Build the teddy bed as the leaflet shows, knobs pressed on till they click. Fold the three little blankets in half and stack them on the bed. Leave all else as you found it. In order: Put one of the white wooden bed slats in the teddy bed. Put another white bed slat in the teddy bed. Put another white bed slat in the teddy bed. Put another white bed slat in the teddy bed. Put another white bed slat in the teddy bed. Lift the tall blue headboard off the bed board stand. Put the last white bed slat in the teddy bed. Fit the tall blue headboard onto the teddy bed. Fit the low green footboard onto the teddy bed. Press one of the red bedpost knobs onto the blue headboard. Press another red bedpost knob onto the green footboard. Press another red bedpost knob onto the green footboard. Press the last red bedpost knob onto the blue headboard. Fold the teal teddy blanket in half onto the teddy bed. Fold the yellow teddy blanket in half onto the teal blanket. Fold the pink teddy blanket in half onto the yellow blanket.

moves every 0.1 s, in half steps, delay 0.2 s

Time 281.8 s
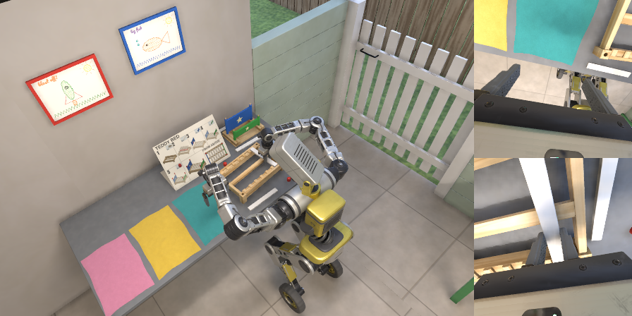C548 R515886581500600500572500570025e585834598 L447843485500600500578500562110e474801420

R500506500500500500510
hold
hold
hold
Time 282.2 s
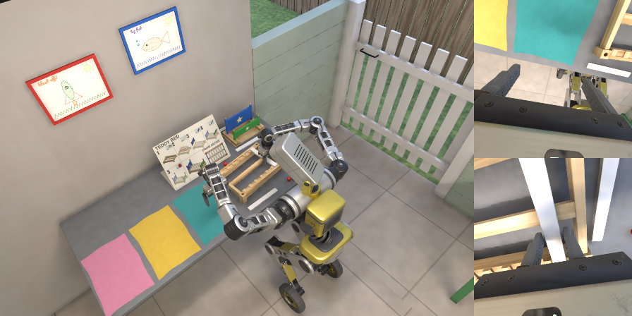C548 R515886581500600500572500570035e585834598 L447843485500600500578500562110e474801420

R500498500
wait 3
R500490500
R500480500
R504466503
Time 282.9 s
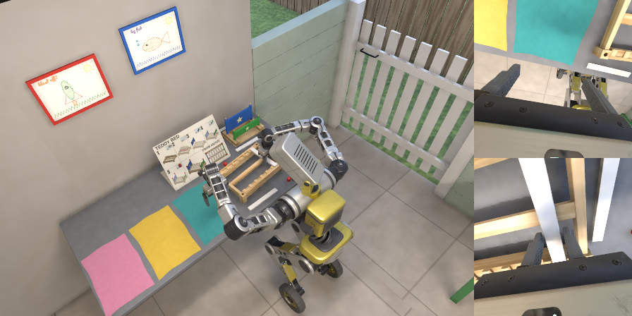C548 R515886581500600500572500570035e585834598 L447843485500600500578500562110e474801420

R510458510
R531468529500506500500
R550484548500510500500
R560494557500510500500e564498509
